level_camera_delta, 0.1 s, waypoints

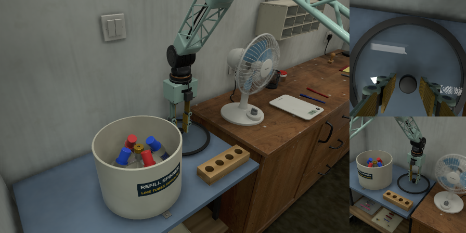R 23 612 886, 0 100 0, 79 0 61, 52. Camera 658, 0 52 85, 100 0 0

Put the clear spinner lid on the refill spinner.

R500500500500500500460
